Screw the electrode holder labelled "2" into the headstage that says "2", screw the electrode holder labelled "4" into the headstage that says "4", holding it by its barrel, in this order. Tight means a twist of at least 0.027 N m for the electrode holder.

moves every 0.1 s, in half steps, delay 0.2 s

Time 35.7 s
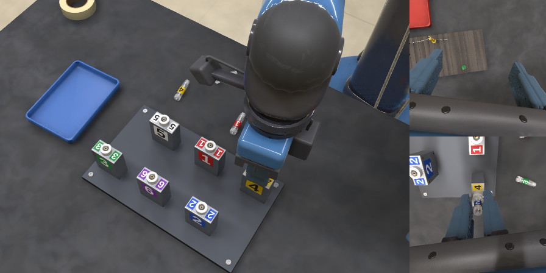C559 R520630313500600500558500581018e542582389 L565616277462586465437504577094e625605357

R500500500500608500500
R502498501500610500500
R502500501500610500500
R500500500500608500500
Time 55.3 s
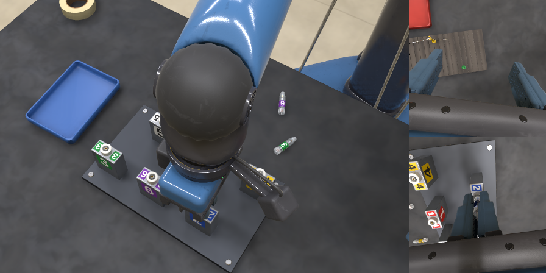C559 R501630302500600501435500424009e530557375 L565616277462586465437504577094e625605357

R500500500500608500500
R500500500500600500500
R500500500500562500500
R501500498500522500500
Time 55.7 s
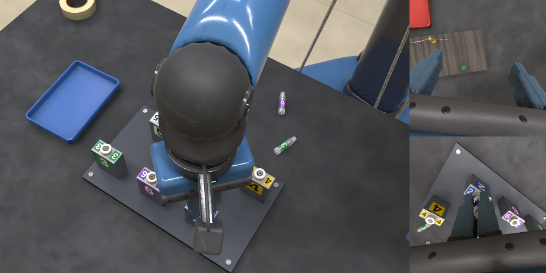C559 R501630302500600500400500496009e530558375 L565616277462586465437504577094e625605357

hold
hold
R500500500500500500508
hold
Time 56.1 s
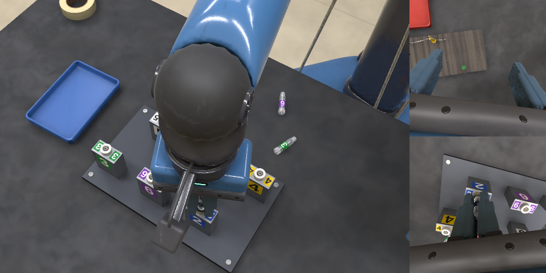C559 R501630302500600500401500515009e530557375 L565616277462586465437504577094e625605357

hold
R500500500
R500500500500492500500
R500500500500456500500
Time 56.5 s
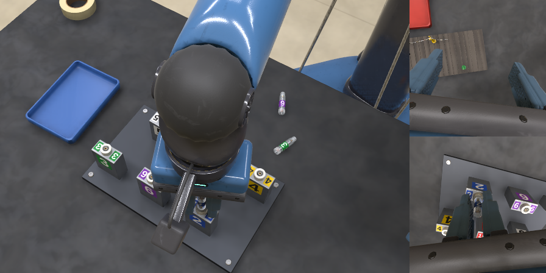C559 R501630302500600500401500515017e530557375 L565617277462586465437504577094e625605357

R500500500500416500500
R500498500500400500500
R500498500500398500500
R500500500500396500500
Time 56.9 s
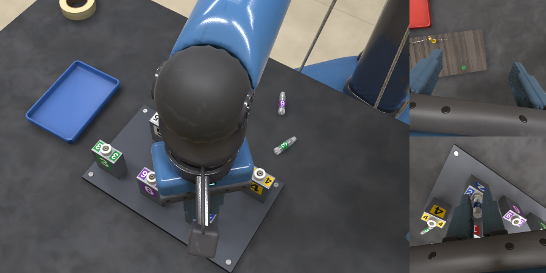C559 R501630302500600500407500463017e530557375 L565616277462586465437504577094e625605357

R501500503500396500500
R501500503500398500500
R500500500500396500500
R500498500500396500500
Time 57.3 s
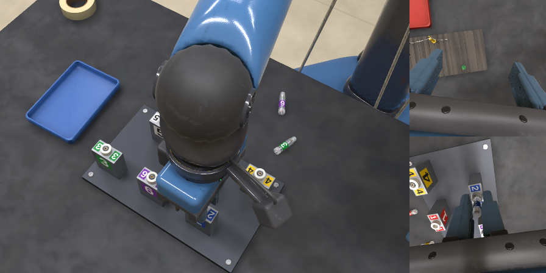C559 R501630302500600500461500408017e530558375 L565617277462586465437504577094e625605357

R500500500501398498500
R500500500501398498500
R500498500500396500500
R499500502500396500500
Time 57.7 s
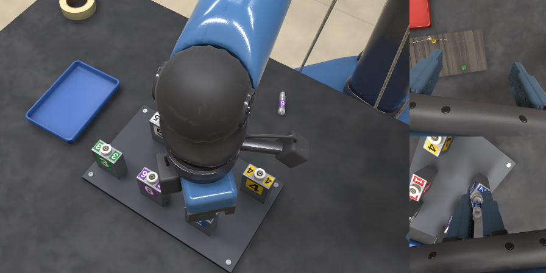C559 R501630302500600500538500408017e530557375 L565617277462586465437504577094e625605357

R500500500500396500500
R500500500500398500500
R502500501500398500500
R500498500500396500500
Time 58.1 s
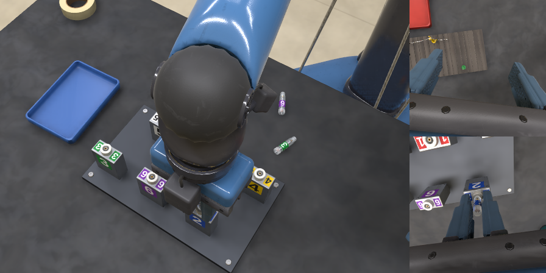C559 R501630302500600500593500462017e530557375 L565616277462586465437504577094e625605357

R500500500500396500500
R500500500500396500500
R501500503500398500500
R499498502500398500500
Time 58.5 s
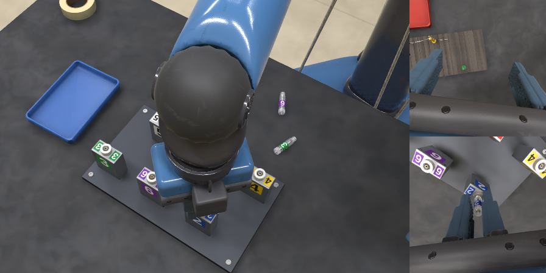C559 R501630302500600500592500540017e530557375 L565617277462586465437504577094e625605357

R500500500500396500500
R500498500500396500500
R500500500500398500500
R500500500500398500500
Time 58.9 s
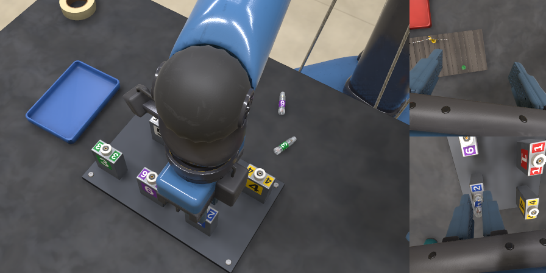C559 R501630302500600500536500593017e530557375 L565616277462586465437504577094e625605357

R500500500500404500500
R500500500500440500500
R500498500500480500500
hold
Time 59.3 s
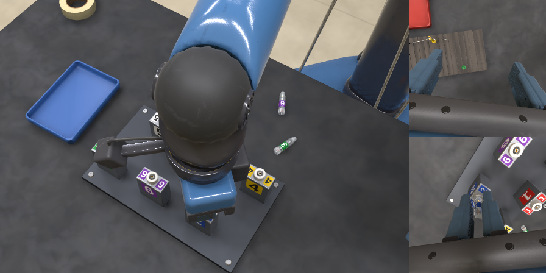C559 R501630302500600500473500596017e530557375 L565617277462586465437504577094e625605357

R502500501500500500490
hold
hold
hold
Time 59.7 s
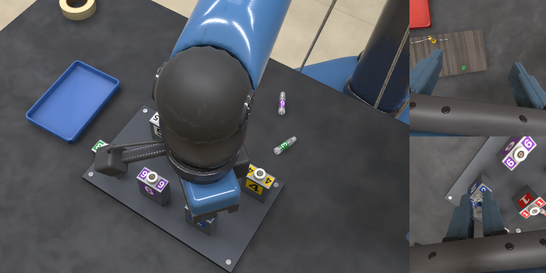C559 R501630302500600500471500596016e530557375 L565617277462586465437504577094e625605357

hold
R500500500
R500500500500508500500
R500500500500544500500
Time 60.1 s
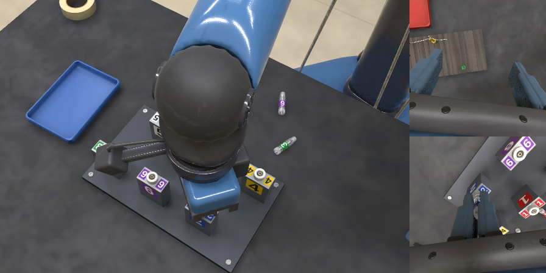C559 R501630302500600500471500596010e530557375 L565616277462586465437504577094e625605357

R501500498500582500500
R501500498500600500500
R501500498500604500500
R501500498500604500500
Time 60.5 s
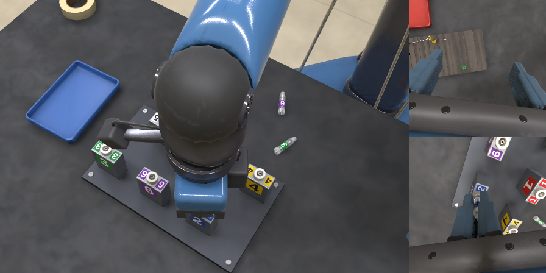C559 R501630302500600500523500597010e530557375 L565616277462586465437504577094e625605357

R501500498500604500500
R501500498499604502500
R501500498500604500500
R501500498498604499500
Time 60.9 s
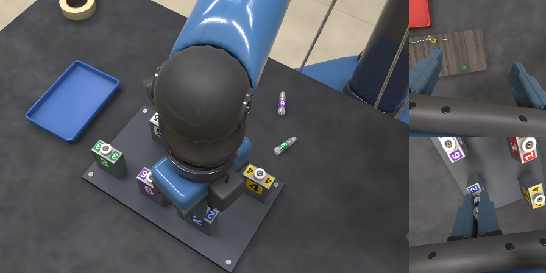C559 R501630302500600500586500551010e530557375 L565616277462586465437504577094e625605357

R501500498500604500500
R501500498500604500500
R501500498500604500500
R501500498500604500500
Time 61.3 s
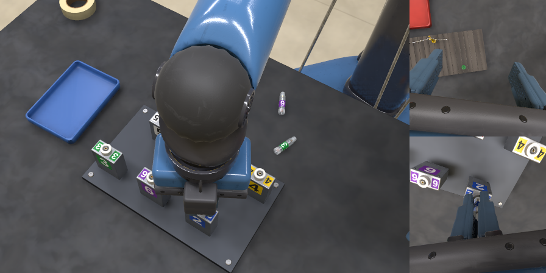C559 R501630302500600500597500475010e530557375 L565616277462586465437504577094e625605357

R501500498500604500500
R501500498498602499500
R501500498497602501500
R501500498500604500500
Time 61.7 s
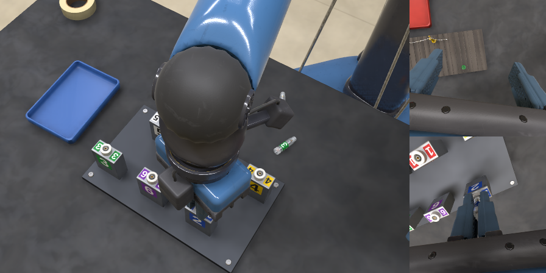C559 R501630302500600500550500413010e530557375 L565616277462586465437504577094e625605357

R501500498500604500500
R501500498500604500500
R501500498500604500500
R501500498498604499500
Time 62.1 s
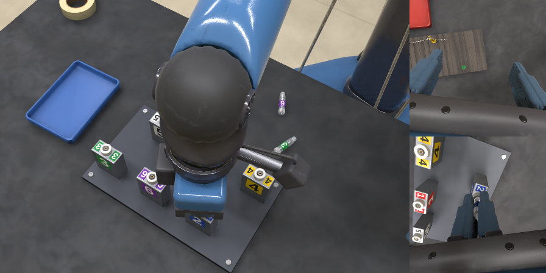C559 R501630302500600501473501404010e530557375 L565616277462586465437504577094e625605357

R501500498497604501500
R501500498500604500500
R501500498500602500500
R501500498500602500500
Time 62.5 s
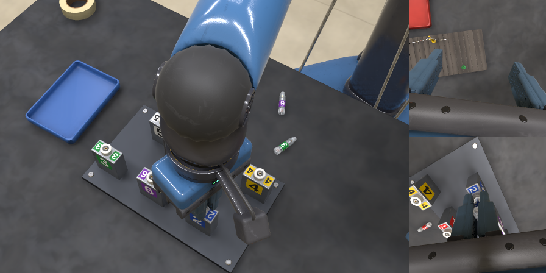C559 R501630302500600500412500452010e530557375 L565616277462586465437504577094e625605357

R501500498500596500500
R500500500500560500500
hold
R501500498500504500500
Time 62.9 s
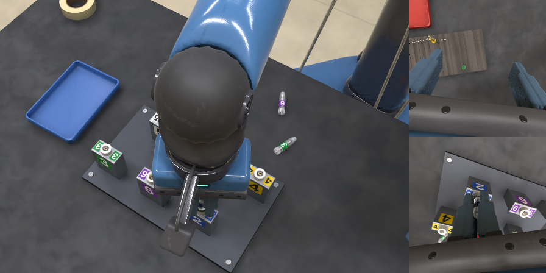C559 R501631302500600500401500515010e530557375 L565616277462586465437504577094e625605357

hold
hold
R501500498500498500508
hold
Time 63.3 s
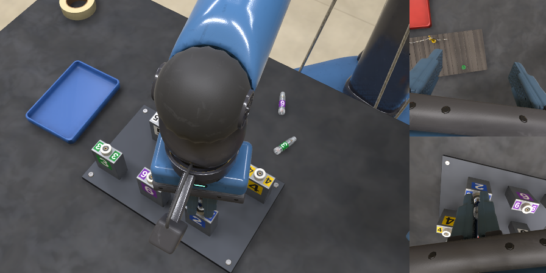C559 R501631302500600501401500517010e529556374 L565616277462586465437504577094e625605357

hold
hold
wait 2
R499498502500492500500
R499498502498456499500
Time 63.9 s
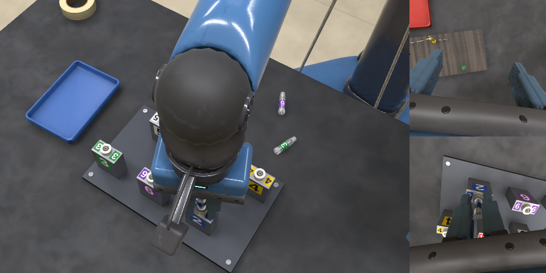C559 R501631301500600501401500516018e530556374 L565617277462586465437504577094e625605357

R499500502498418499500
R499500502500400500500
R500500500500396500500
R500500500500396500500
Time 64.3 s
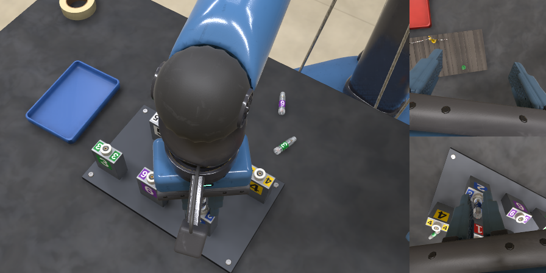C559 R501631302500600500403500474018e530557375 L565616277462586465437504577094e625605357

R500498500500396500500
R500498500500396500500
R502500501500396500500
R502500501500396500500
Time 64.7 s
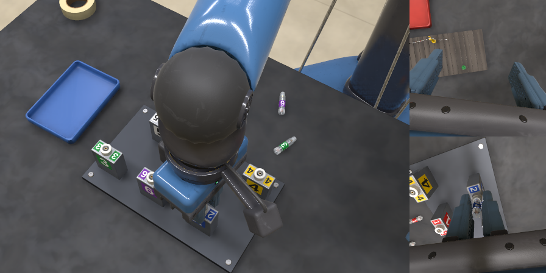C559 R501630302500600500451500413018e529557375 L565617277462586465437504577094e625605357

R499498502500398500500
R499498502500398500500
R500500500500396500500
R500500500500396500500
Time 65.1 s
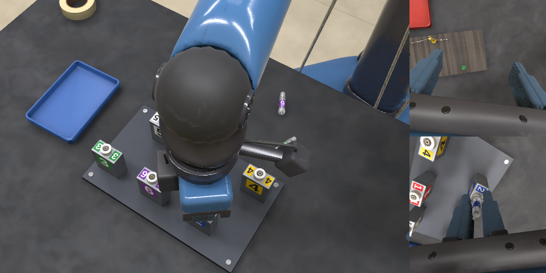C559 R501630302500600500528500404018e530558375 L565617277462586465437504577094e625605357

R500498500500396500500
R502500501500396500500
R500498500500396500500
R500498500500398500500
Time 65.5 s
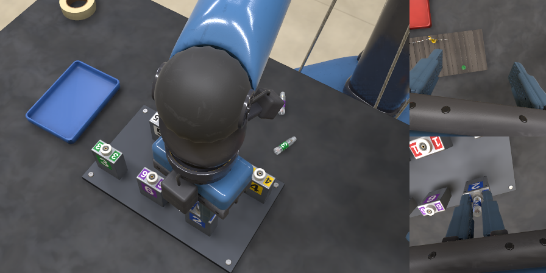C559 R501630302500600500588500453018e530557375 L565617277462586465437504577094e625605357

R500498500500398500500
R499500502500396500500
R499500502500396500500
R500500500500396500500
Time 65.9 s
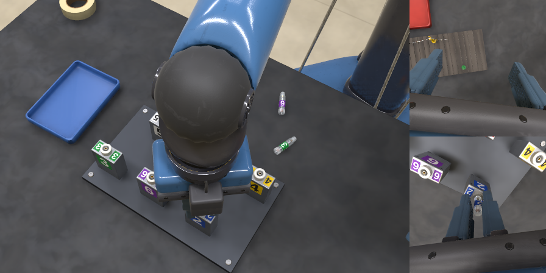C559 R501630302500600500595500530018e530557375 L565617277462586465437504577094e625605357

R500498500500396500500
R502498501500396500500
R502500501500398500500
R500500500500398500500
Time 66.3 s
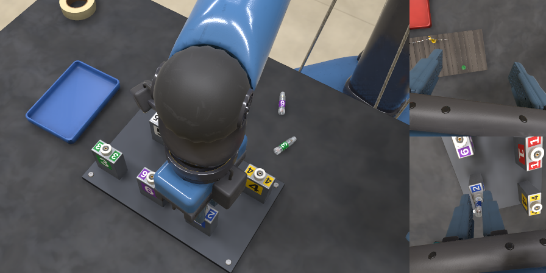C559 R501630302500600500545500589018e530557375 L565617277462586465437504577094e625605357

R500498500500404500500
R500498500500440500500
R500500500500480500500
hold
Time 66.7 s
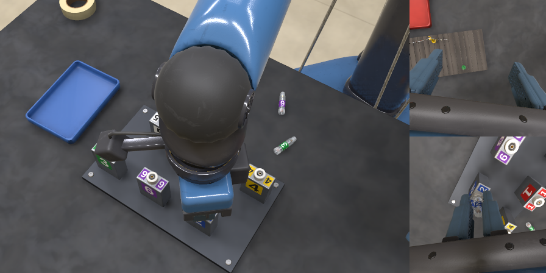C559 R501630302500600500475500597018e530557375 L565617277462586465437504577094e625605357

R500500500500500500490
hold
hold
hold
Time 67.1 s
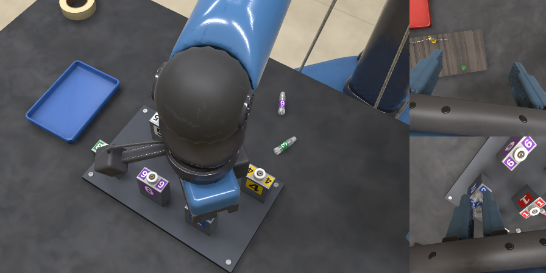C559 R501630302500600500471500596018e530557374 L565617277462586465437504577094e625605357

hold
hold
R500498500500508500500
R500498500500544500500
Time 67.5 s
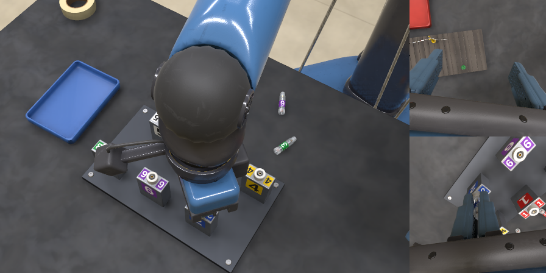C559 R501630302500600501471500596010e530557375 L565616277462586465437504577094e625605357

R501498498500582500500
R501498498499600502500
R501498498499604502500
R501498498498604499500
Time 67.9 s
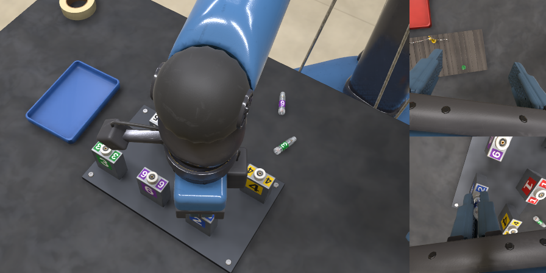C559 R501630302500600501523500597010e530557375 L565616277462586465437504577094e625605357

R501498498498604499500
R501498498500606500500
R501498498500606500500
R501498498500604500500
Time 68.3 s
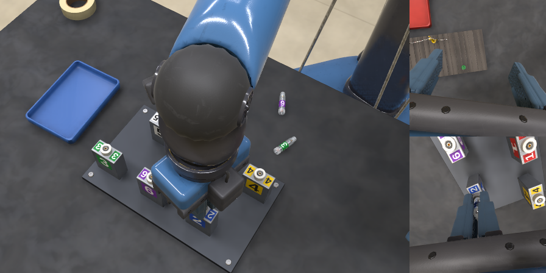C559 R501630302500600500586500551010e530558375 L565616277462586465437504577094e625605357

R501498498500604500500
R501498498500604500500
R501498498499604502500
R499498497499604502500
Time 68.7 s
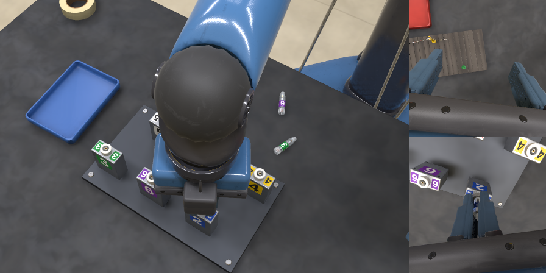C559 R501630302500600501597500475010e530558375 L565616277462586465437504577094e625605357

R499498497498604499500
R499498497498604499500
R499498497500604500500
R499498497500604500500
